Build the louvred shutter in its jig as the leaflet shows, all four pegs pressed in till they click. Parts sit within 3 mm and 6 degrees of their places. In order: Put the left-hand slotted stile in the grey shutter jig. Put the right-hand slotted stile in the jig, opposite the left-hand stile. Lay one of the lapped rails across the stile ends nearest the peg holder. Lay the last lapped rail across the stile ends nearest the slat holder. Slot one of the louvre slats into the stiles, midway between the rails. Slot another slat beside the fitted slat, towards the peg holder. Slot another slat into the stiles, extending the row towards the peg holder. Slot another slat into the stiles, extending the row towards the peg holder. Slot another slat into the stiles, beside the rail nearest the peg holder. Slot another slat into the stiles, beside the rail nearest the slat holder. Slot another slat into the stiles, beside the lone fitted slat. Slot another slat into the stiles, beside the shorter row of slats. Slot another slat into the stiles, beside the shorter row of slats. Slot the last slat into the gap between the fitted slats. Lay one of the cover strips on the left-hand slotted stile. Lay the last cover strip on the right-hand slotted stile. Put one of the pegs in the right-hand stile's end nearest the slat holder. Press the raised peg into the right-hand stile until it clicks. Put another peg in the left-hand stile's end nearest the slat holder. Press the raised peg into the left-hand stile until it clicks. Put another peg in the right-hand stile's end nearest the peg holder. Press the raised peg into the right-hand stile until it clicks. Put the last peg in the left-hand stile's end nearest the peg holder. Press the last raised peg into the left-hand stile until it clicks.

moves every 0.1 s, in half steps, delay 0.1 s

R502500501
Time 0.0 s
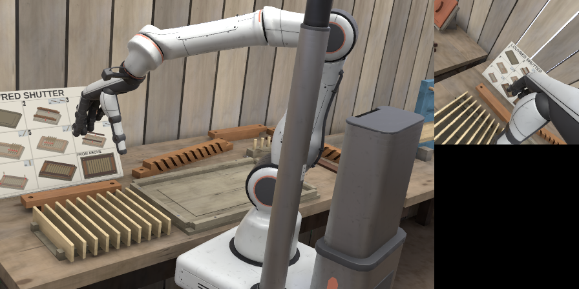C518 R439617592500600500421499561136t521485675i530648677m506649678r482650673l460647646e565531547

E510496
E536487
E569476
E595467
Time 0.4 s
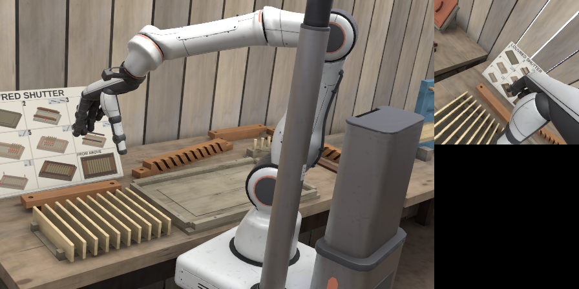C518 R439617593500600500421499561136t521485675i530648677m506649678r482650673l460647646e565531547

E603463
E589468
E559479
hold
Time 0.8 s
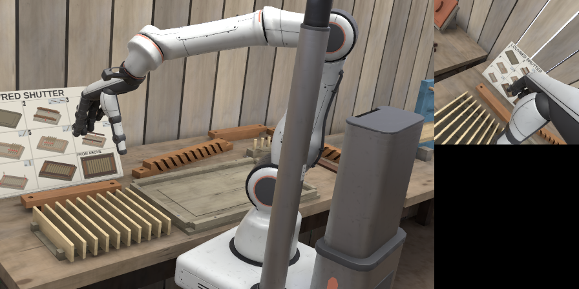C518 R439617592500600500421500561136t521485675i530648677m506649678r482650673l460647646e565531547

hold
hold
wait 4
Rr500499500
Ri502500500m501500500r500474501l501492504
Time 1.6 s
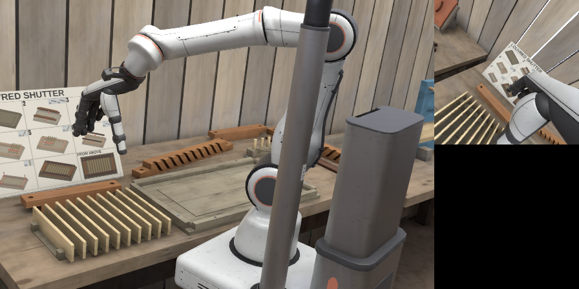C518 R439617592500600500421500561136t521485675i530648677m506649678r482650673l460647646e565531547

Ri503500500m502500500r501432485l504456508
Ri503500500m503500500r503413443l509416484
Rr503442428l509421443
Rr502480442l506461435
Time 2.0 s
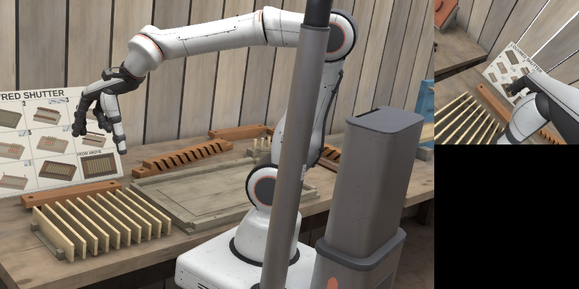C518 R439617592500600500421500562136t521484675i533648677m508649678r484563635l465575643e565531547

Rr501498480l502493461
Rr501500497l500503489
R502498503t500502501i500495501m500498500r500500497l501501495
R510498523t500507501i500489501m500492500
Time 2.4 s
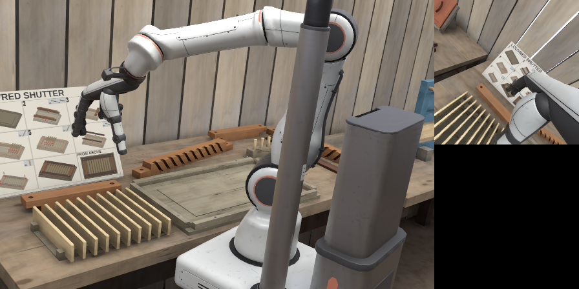C518 R439617593500600500421499561136t521484675i533648677m509649678r486557598l470555589e565531547

R520498548t500513502i500486501m500488500l500500497
R533500574t500514501i500489500m500488500
R542500592i500489500m500488500
R545498599t500503498i500490500m500488500
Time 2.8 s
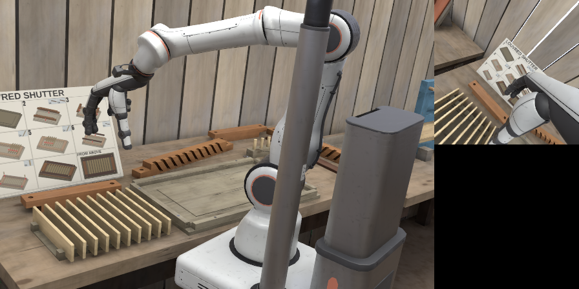C518 R444617605500600500421500561113t522500679i533632678m509636678r486557594l470556585e565531545

R542498599t500503498i501489500m500488500
R542500599t500509500i501490500m500488500
R544500601t500512500i500489500m500488500
R545500602t500512500i500489500m500488500
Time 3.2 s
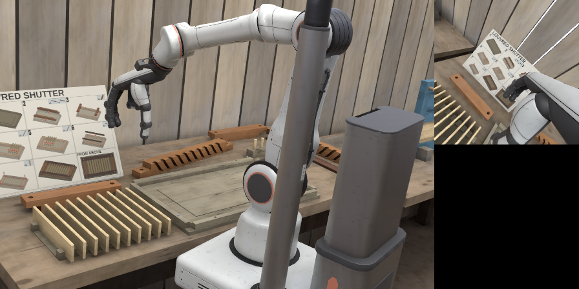C518 R453617627499600500421500561091t522506677i534618678m509620678r486557594l470556585e559530543

R544500601502500499500t500510500i500488500m500488500
R544500601t500511500i500495500m500495500
R544500601t500511500i500496500m500495500
R544502598t500510500m500497500
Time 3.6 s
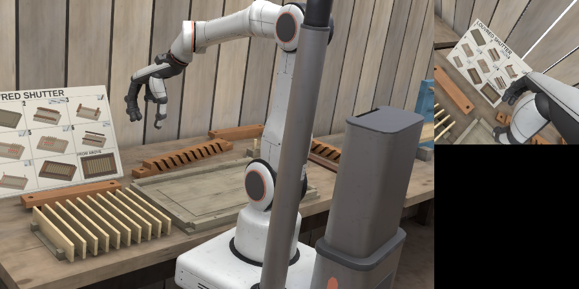C518 R463617650500600499421500561065t522521677i534606678m509608678r486557594l470556585e550529550

R544508598t500505499i499494499m500494499r500501498l500500499
R544518598t500499500i500499500m500499500r500500499
R542528595t500502500i500499500m500499500
R539540591t501515498i500494499m500494499r500500498l501500498
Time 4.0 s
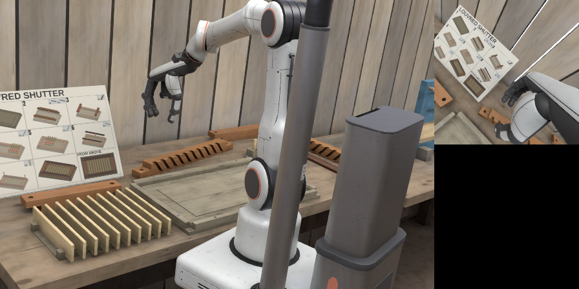C518 R473620672500600499421500561056t522526676i533603678m509604678r486557593l469556584e544530562

R538550587t500501500i500501500m501500500r500500501l501500501
R536556584t499498500m500502500r500500501
R535562580t499493501m500504501
R535566580
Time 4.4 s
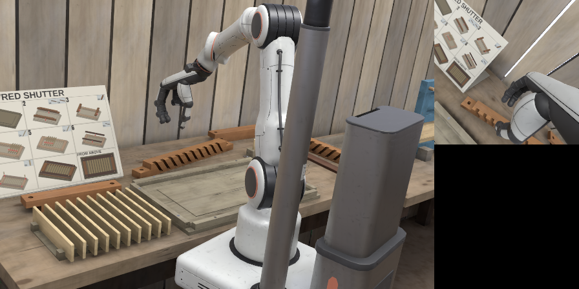C518 R481632692500600499421501561052t521530676i534603678m509603678r486557594l470556585e540534580

R532564576
R532564576
R531560572
R526550559
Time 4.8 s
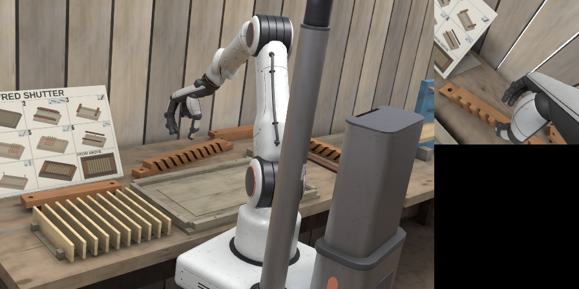C518 R488646709500600499421501561054t521529676i534604678m509604678r486557594l470556585e538542597

R518536542
R509518521
hold
hold
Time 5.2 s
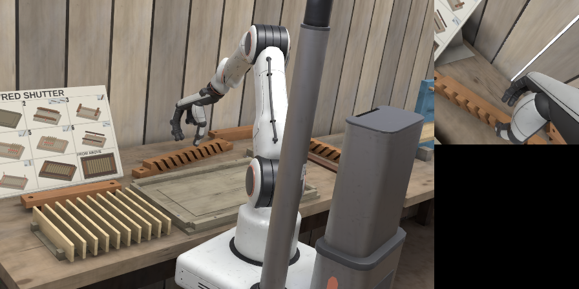C518 R492654718500600499421501561054t521529676i534604678m509604678r486557594l470556585e539549607

hold
hold
hold
R500496497
R499494496
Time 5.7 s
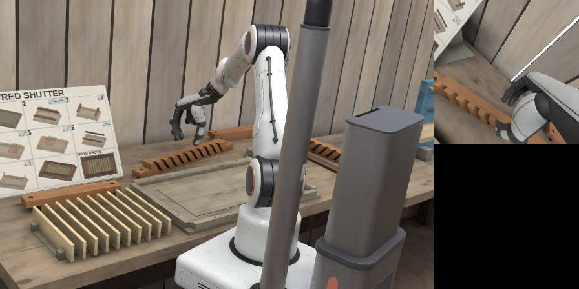C518 R492653717500600500421500562054t521529676i534604678m509604678r486557594l470556585e538549607

hold
R500496497
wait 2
R504514499498500501500
R508530501498502501500
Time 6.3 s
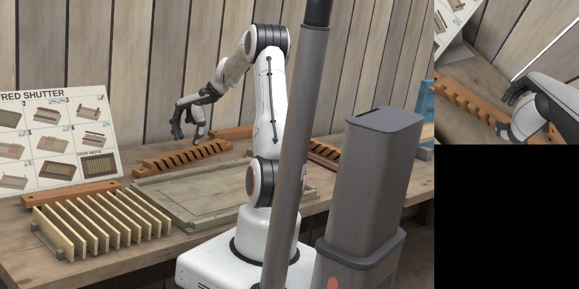C518 R492653717500600500421500562054t521529676i534604678m509604678r486557594l470556585e538548607

R508538501
R507536499
R503532498
R502528496
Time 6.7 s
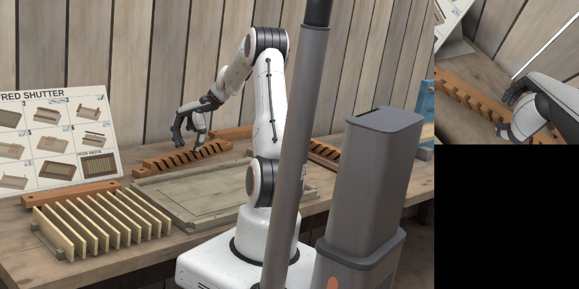C518 R493661718500600499422500562054t521529676i534604678m509604678r486557594l470556585e539551610

R500516497
hold
hold
Rt500504500i500497500m500497500
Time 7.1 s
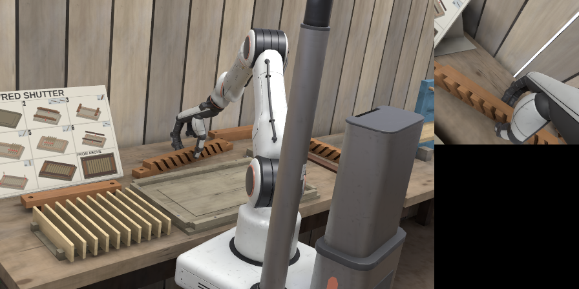C518 R493665718500600499422500562054t521529676i534604678m509604678r486557594l470556585e538552611

Rt500509500i500491500m500491500
Rt500513500i500488500m500488500
Rt500511500i500487500m500488500
Rt500502500i500499500m500499500
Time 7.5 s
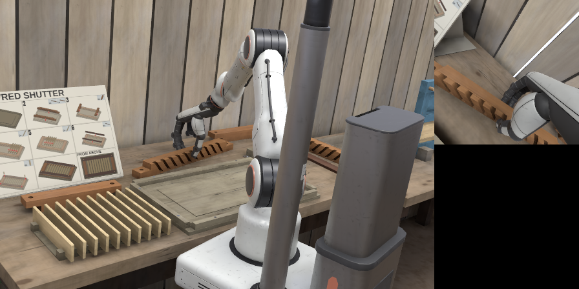C518 R493665718500600499422500562037t521537677i534595679m509595679r486557594l470556585e538552611

Rt501513496i499493497m500494496r500501498l500500498
Rt503529490i498487495m499488493r500500496l500500496
Rt504539486i497480494m499481492r500500496l501500496
Ri497481494m499482493r500500496l501501496
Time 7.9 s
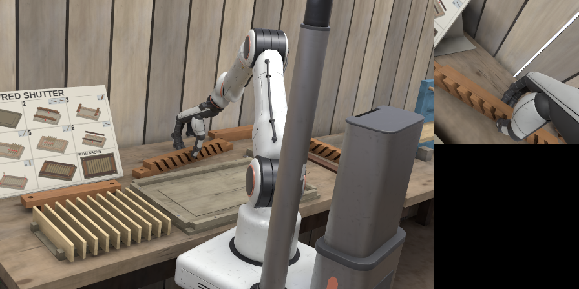C518 R493665718500600499422500562034t521539676i534594678m509594677r486557591l470556582e538552611

Rt504538486i497479494m499481493r500500496l501501496
R500492497r500501496
R500472497r500501496l500501497
R502446499501502502500r500501496l500501497
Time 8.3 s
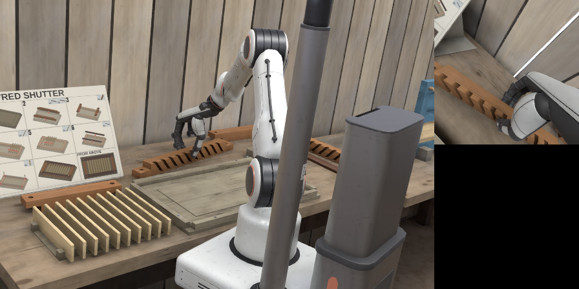C518 R493664717500600499422501562034t521539676i533594678m508594678r486557586l470557578e538552611

R510422500501512502500
R517412499500522500500r500501496l500501497
R523410497499528498500
R525420493499532498500
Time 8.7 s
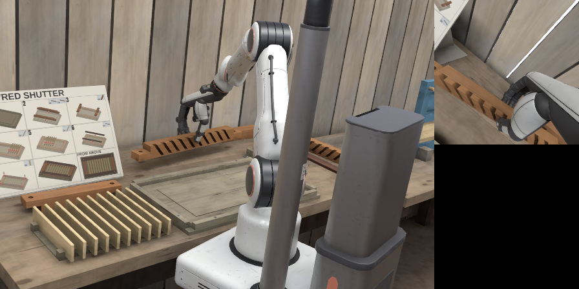C518 R496648718499600500429499571034t521539676i533594678m508594678r486558581l469558574e540547604

R526440487500534497500r499502499l500501499
R523460484500534497500
R521474481500532497500
R519482480502532499500r500502499
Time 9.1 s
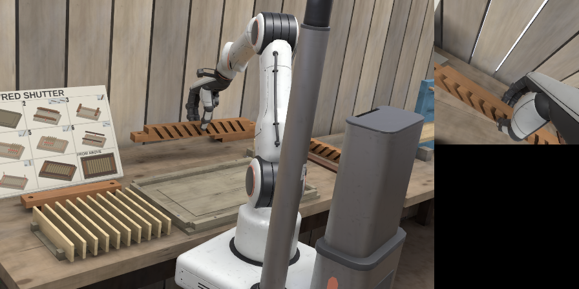C518 R501637716499600500450500587034t521539676i533594678m508594678r486560580l469560573e541540594

R517490476500530500500
R515494478499526498500
R514496479500524497500
R513498477500524497500
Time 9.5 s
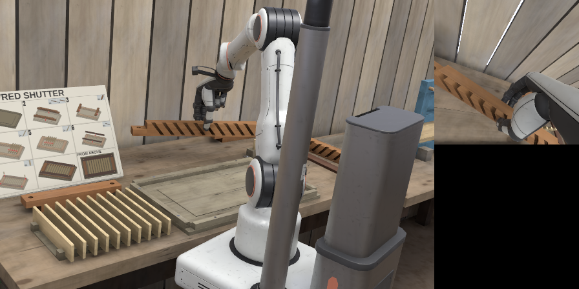C518 R505636711499600500470500595034t521540676i533594678m508594678r486561579l469560572e541536587

R511498476499526498500
R511498479499524498500
R510498477500524497500
R511500476500526497500
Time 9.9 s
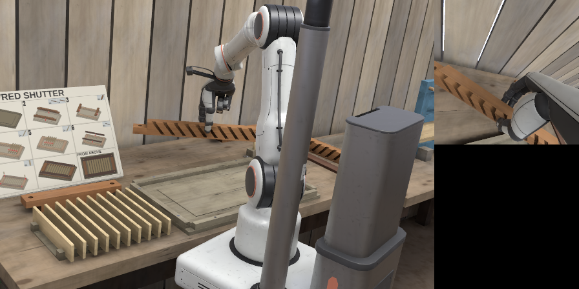C518 R507636707499600500489500599034t521540676i533594678m508594678r486561579l469560572e541534581

R513500474499526498500
R512500473499528498500
R514500469499532498500
R515500468499534498500
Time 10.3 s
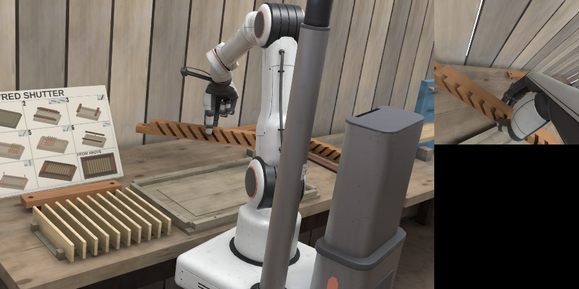C518 R510637701499600500511500599034t521540676i533594678m508594678r486561579l469560572e541533577

R515500468499534498500
R517502466499538498500
R517502466499538498500
R517502466498536497500
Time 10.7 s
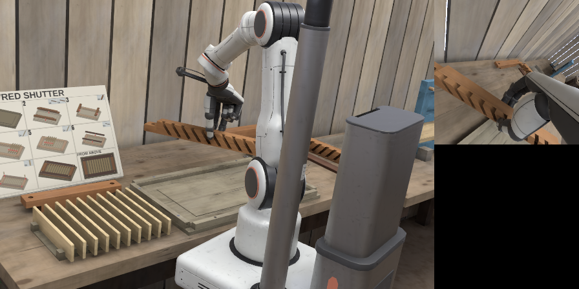C518 R513638694498600500538500592034t521540676i533594678m508594678r486561579l469560572e541532573

R516502465498536497500
R516504465499536498500
R516504465499536498500
R517504466499536498500
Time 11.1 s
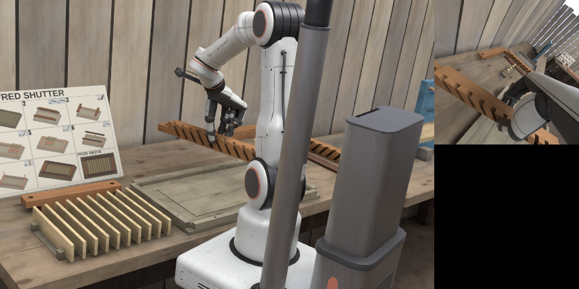C518 R517639687499600501562500578034t521540676i533594678m508594678r486561579l469560572e540532572

R516504465497536500500
R517504464496538498500
R516502465496536498500
R516504465497536500500
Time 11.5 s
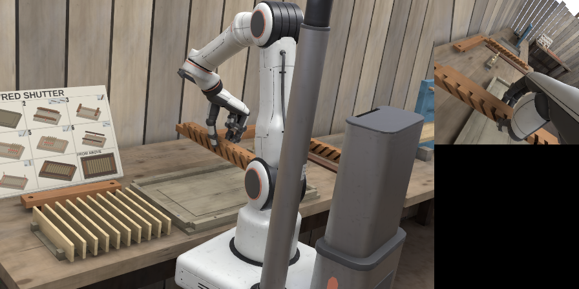C518 R521640680500600501582500557034t521540676i533594678m508594678r486561579l469560572e539532572

R517504464497536500500
R517504461497538500500
R517504461497538500500
R522504460497536500500
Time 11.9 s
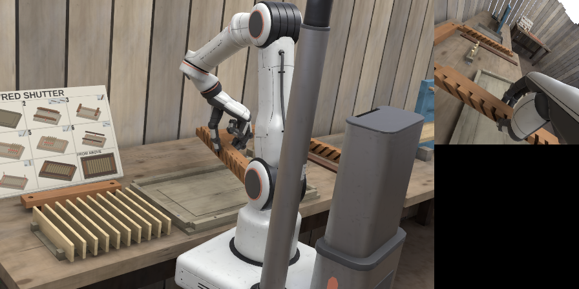C518 R524641672499600501595500532034t521540676i533594678m508594678r486561579l469560572e538532573

R523504459497536500500
R522504457497536500500
R522504454497538500500
R524504456497538500500
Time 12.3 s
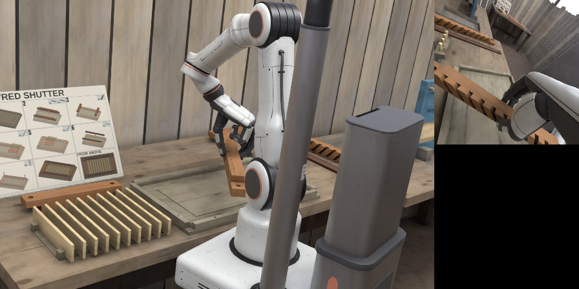C518 R529643663499600501600501504034t521540676i533594678m508594678r486561579l469560572e538532573

R524504456497538500500
R525506455497538500500
R525506455497536500500
R524506456497536500500
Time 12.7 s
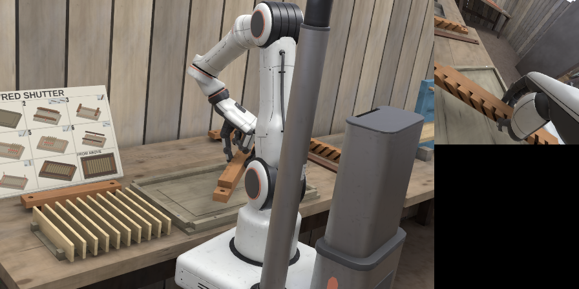C518 R534645654500600501597501475034t521540676i533594678m508594678r486561579l469560572e539532573

R524506456497538500500
R524508456497538500500
R525508455497538500500
R524508456498536501500
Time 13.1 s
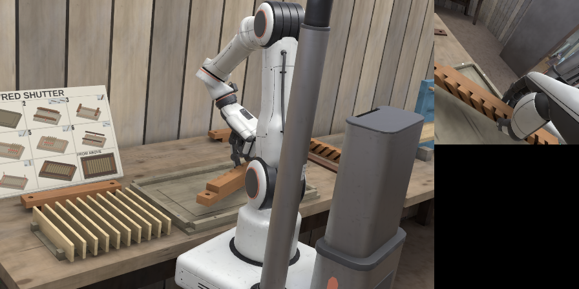C518 R540647644500600500586500449034t521540676i533594678m508594678r486561579l469560572e540532573

R522508454498536501500
R522508460499534498500
R518506468499528498500
R513504477497518500500
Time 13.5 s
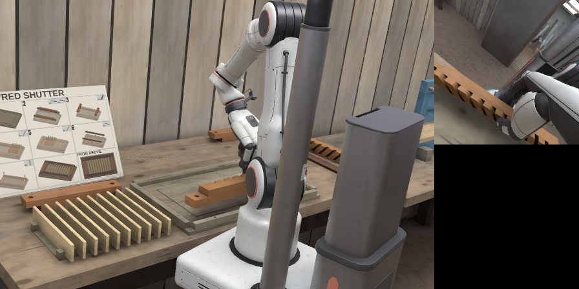C518 R545649635500600500569500428034t521540676i533594678m508594678r486561579l469560572e543531571

R506500485497510500500
hold
R500496500500500500500
hold
